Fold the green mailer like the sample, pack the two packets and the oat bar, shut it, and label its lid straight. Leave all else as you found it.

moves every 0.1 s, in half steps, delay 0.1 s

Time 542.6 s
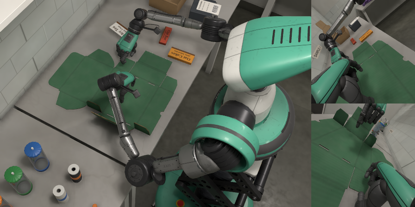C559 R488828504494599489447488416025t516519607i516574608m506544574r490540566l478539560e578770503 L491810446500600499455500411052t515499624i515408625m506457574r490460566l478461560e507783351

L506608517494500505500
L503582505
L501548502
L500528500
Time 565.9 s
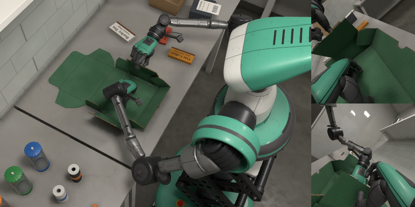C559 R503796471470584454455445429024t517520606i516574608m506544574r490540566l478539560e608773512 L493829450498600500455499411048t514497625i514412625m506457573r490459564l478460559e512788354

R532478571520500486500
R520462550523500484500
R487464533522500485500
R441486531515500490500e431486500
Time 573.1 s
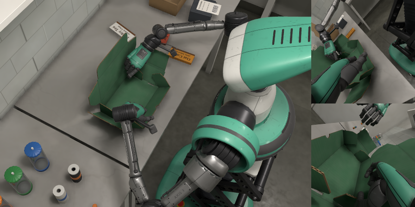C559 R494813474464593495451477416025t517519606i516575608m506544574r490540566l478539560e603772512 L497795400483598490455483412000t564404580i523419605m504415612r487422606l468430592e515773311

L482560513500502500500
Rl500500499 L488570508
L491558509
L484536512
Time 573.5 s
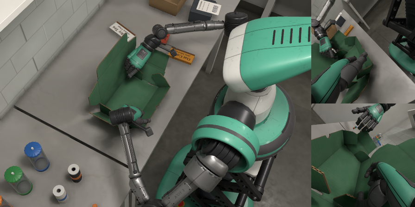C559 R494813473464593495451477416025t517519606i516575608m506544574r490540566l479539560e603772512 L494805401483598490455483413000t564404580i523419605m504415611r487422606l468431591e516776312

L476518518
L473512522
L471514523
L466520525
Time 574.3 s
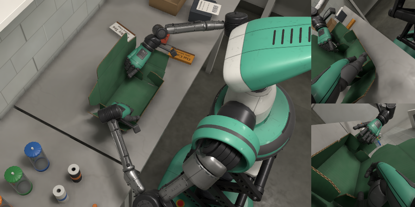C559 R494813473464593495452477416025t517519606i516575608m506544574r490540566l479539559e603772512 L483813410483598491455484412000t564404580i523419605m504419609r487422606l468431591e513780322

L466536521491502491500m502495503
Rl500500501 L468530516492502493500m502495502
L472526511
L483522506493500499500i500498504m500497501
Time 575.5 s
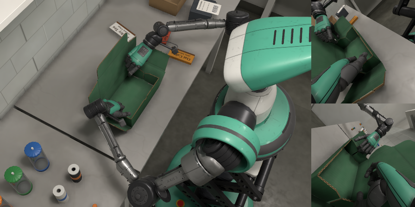C559 R495809474464593495451476416026t518518606i516575608m506544574r490540566l479539559e603770513 L476818415490599489452485413000t564404580i523421605m507415611r487423605l468431591e509781333

Lm497500501r499498502
R496502500
Lm497500502
Lm497500502r499497501
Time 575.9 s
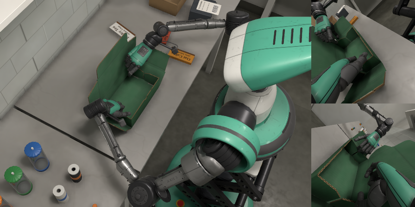C559 R495809474464593495451476416025t517519606i516575608m506544574r490540566l479539559e603771513 L476817415490599489452485413000t564404580i523419605m506415611r487423606l468431591e509781333

hold
Lm497500502
Li501499501
R497498504497500499500 Lm497500502r500496501
R509480509489496492500
R520458519481494485500 Li501500501
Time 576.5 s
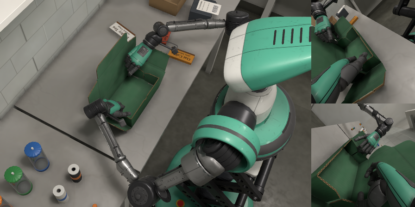C559 R495809474464593493451475417025t517519606i516575608m506544574r490540566l479539559e604770513 L476817415490599489452486413000t564404580i523419605m505416611r487422606l468431591e509781333

R527444525474492479500 Lm499500501
R532444525474492479500
R537450531474494484500 Lr499498502
R544458541478496491500 Li500500501m500500501
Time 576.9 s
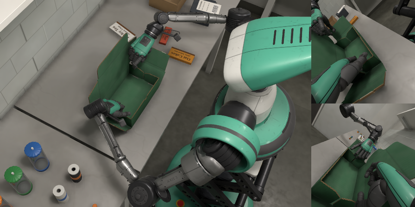C559 R501800477475595479451469418025t517519606i516575608m506544574r490540566l479539559e604768515 L476818415490599489452485413000t564404580i523419605m504416612r487421605l468431591e509781333

R555472554481500498500e556478515
R564478563484504503500 Lm500499500
R570484566485506505500
R566484564487506506500 Lm500499500
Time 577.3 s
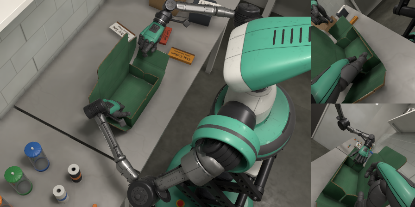C559 R512792486477591466451459423025t517519606i516575608m506544574r490540566l479539559e615764517 L476818415490599489452486413000t564404580i523420605m504416612r487422606l468431591e509781333

R541490543491502504500 Lr498498502
R513498518496500502500
Li500499500
Lm501500500
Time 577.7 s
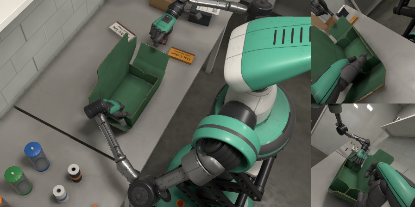C559 R522790494473588461451453427025t517519606i516575608m506544574r490540566l479539559e625760518 L476818416489599489453485413000t564404580i523420605m504416611r487421606l468431591e509781333

hold
hold
Li501500501
Rt500500502i500501503m500500501
Rt501495509i500508511m499501513r499500503l500500502
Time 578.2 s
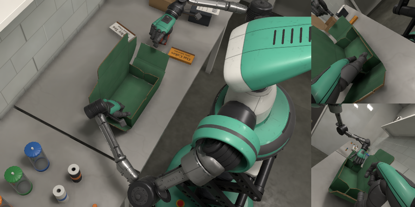C559 R522790494473588461451453427025t517519606i516575608m506544574r490540566l479539559e625760518 L476818415489599489452485413000t564404580i523420605m505416611r487421606l468431591e509781333

Rt501485516i501520517m498512534r499503529l502496514
Rt500475514i503526512m498542546r497530552l499512540
Rt499476507i505520504m499555534r496558548l494544546
Rt500485501m500544515r497556524l491565525
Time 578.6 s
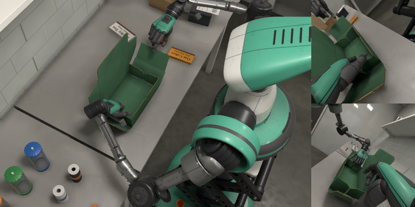C559 R522790494473588461451453427071t517499623i518600625m504569619r488554610l479541591e625760518 L476818415489599489452485413000t564404580i523420605m505416611r487421606l468431591e509781333

Rt498494500m500525502r501537503l494547504 Lr498499503
Rt498497500m500511500r501516498l499524493 Li500499501
Rr501508499l500509496 Lr497499503
Rt500501500i500498501m500500499r500501500l501500500 Li500498501
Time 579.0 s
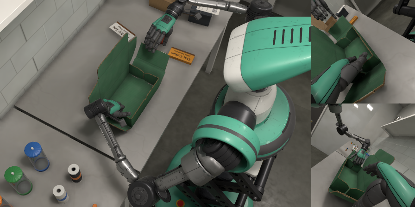C559 R522790494473588461451453427096t515488623i521605624m504605626r487605622l472600604e625760518 L476818416489599489452485413000t564404580i523420605m505416611r487422606l468431591e509781333

Rt500506501i500490501m500493500r500492500l500494503
R496504506501498497500t500511501i500486501m500488500r500488500 Lr498498502
R497504508t500515501i500488500m500487500r500489500l500495503
R495504509502498499500t500513500i500490500m500488500r500488500l500493503 Li501499502m500499499
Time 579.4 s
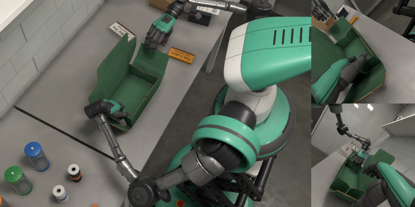C559 R522790495474589461451454426083t515497624i521593626m504596625r487596622l472596606e624760518 L476818415489599489452485413000t564404580i523419605m505417611r487422606l468431591e509781333

R497504508502496499500t500512500i500489500m500488500r500488500l501492503
R497504508t500513500i500489500m500488500r500488500l500490501
R497504508t500512500i500489500m500488500r500488500l500489500 Li501500501r498497502
R497504508502498499500t500510500i500488500m500488500r500488500l500491499 Lm500499501
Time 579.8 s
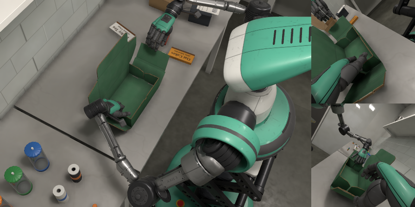C559 R522791496475589462452454425052t515513624i521580626m504581625r487581622l473584610e623760518 L476817416489599489452485413000t564404580i523419605m505416610r486422606l468431591e509781333

R497504508502496499500t500509500i500487500m500488500r500488500l500490500 Lm500500501
R498504510501496497500t500509500i500494500m500490500r500493500l500488500
R498504510501496497500t500508500i500495500m500495500r500495500l500495500
R497504508t500503500m500497500r500496500l500495500 Li501499500r499497502
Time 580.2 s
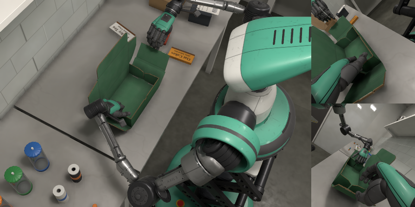C559 R522791498477590462453455424027t515525625i521567626m504567625r487569622l472570609e622761518 L476817416489599489453485413000t564404580i523420606m505416610r486422606l468431591e509781333

R496504506502498499500m500499500r500497500
R497504508502498499500t500505499i500496499m500498500
R497504508502496499500t500502500i500500499m500499500 Lm499500501
R497506508501496497500i500501500
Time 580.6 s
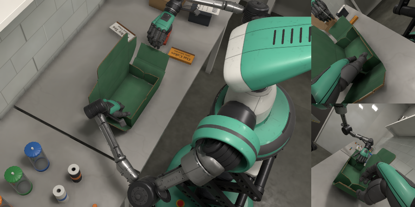C559 R523792499478590463455457422020t515529624i521563625m504564625r487565622l472567609e621761518 L476818415489599489453485413000t564404580i523420605m505416611r487422606l468431591e509781333

R497506508501496497500m500501500
R498504510
R497504508502498499500
R497504508502498499500
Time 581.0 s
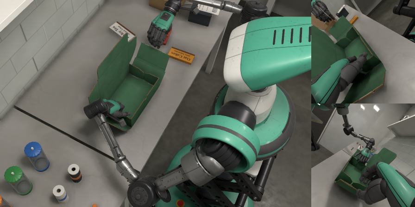C559 R523793500480591463456458421021t515529625i521565626m504565625r487565622l472567609e620761518 L476818415489599489453485413000t564404580i523420605m505416611r487422606l468431591e509781333

R497504508504496498500 Li501500501m499500502r499496503
R497504508
R499514512
R504530518 Li501499501
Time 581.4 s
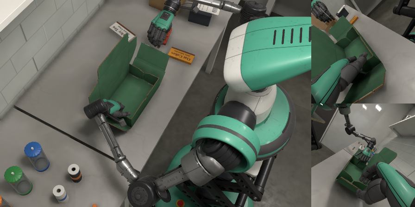C559 R523794502481591464457459419022t515529625i521565626m504565625r487565622l472567609e618762518 L476817415489599489453485413000t564404580i523420605m505416612r487422607l468431591e509781333

R509544522499498498500 Lr499497501
R509550522
R498544505496500502500 Lm499500500
R483534479489500505500e497514493
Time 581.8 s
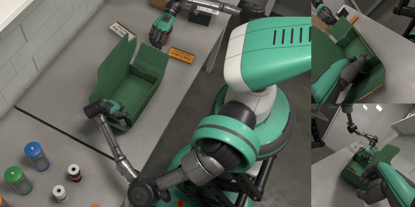C559 R525801506482591463458459419022t515529625i521565626m504565625r487565622l472567609e618763517 L476817415490599489453485413000t564404580i523420605m505416612r487422606l468431591e509781333

R471522454484500508500 Lm498500500
R464514440482500509500
R462514436482500509500 Li501498502
R464518440482500509500 Lr498497501
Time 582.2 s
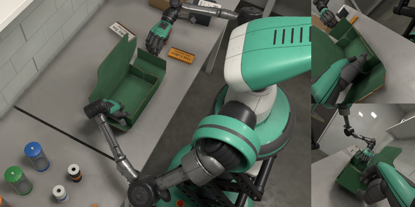C559 R520804497476585454460448424021t515529625i521565626m504565625r487565622l472567609e617767516 L476817416490599489453485413000t564404580i523420605m504416611r487422606l468431591e509781333

R472516456486500507500
R485510478
R494502496 Lm500500501
Lm500500502
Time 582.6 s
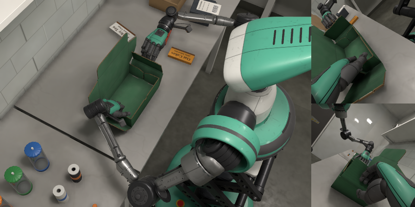C559 R516806489472581447463441429021t515529625i521565626m504565625r487565622l472567609e614773513 L476817415490599489453486413000t564404580i523420605m504416610r486422606l468431591e509781333

hold
R494504496497500499500 Li500499501
R485510483490500503500 Lr499496501
R478516468486500507500
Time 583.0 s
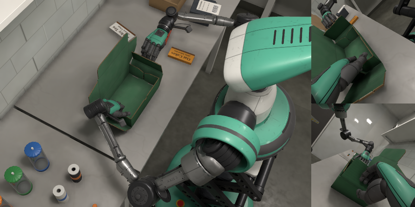C559 R516807488472580447463440429021t515529625i521565626m504565625r487565622l472567609e614773513 L476817415490599489453485413000t564404580i523419605m504416611r487422606l468431591e509781333

R475518461482500509500
R476518465484500508500 Li501499501r499497501
R483522475 Lm501500500
R490530485498500501500 Lm501500499r499499502
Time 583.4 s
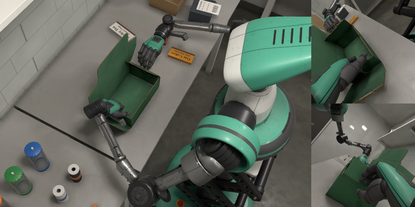C559 R511809481468571438467430437021t515529625i521565625m504565625r487565622l472567609e610779508 L475818416489599489453485413000t564404580i523420605m504416612r487420605l468431591e509781333

R493534490504500498500
R492534488508500494500i500499500e494498501
R490528485521500488500m500497501 Lr499499502
R489520483531500481500i500497499m500495500 Lr499499502
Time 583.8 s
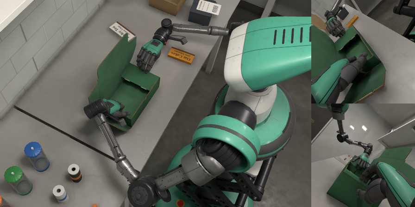C559 R511812479468573439466431435024t515529625i521567626m504568626r487565622l472567609e610780508 L475818416489599489453485413000t564404580i523420605m505416611r487421605l468431591e509781333

R488522479538500477500i500496499 Li501499501
R487526482540500476500r500501500l500501500 Lr499499502
R489530486541500478500
R490532489539500479500t500499500i500498500r500501500l500502500
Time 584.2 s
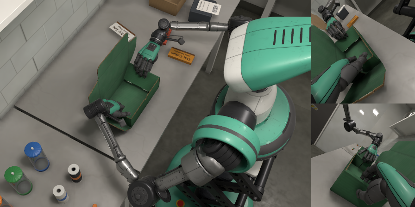C559 R509815476479589459459454421024t515528625i521566625m504566626r487566622l472568609e608775511 L475817415489599489453485413000t564404580i523420605m505416611r487421606l468431591e509781333

R493530490532500483500
R495524494524500486500t500499499i500500499m500500499r500502500l500502500 Lm499499500
R496520495522500490500i500500499
R494518496520500490500t500500499i500501499m500502499r500502500l500502500 Li500499501r499499502
